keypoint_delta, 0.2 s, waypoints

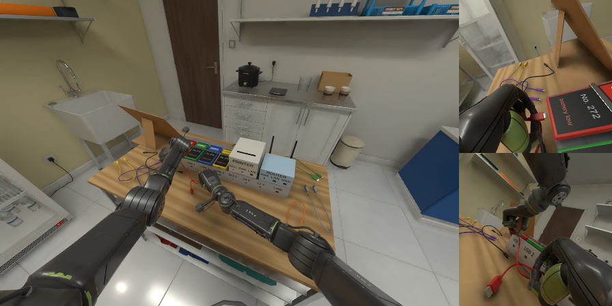R -141 574 497, -47 70 54, -30 -70 64, 0, tips 19 40 105, 20 49 106, 7 45 62, -10 43 56, -22 42 51. L -304 552 618, 0 94 33, 99 6 -16, 0, tips 15 -35 106, 19 -55 108, 7 -45 63, -10 -43 56, -22 -42 51. Base. Head 4 39. Camera 628, 0 63 78, 100 0 0

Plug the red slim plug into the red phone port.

R500500500t501517488i504483487m500500500r500500500l500500500 L501500502505500500496500501t505479487i504520485m500500499r500500500l500500500 B500500500
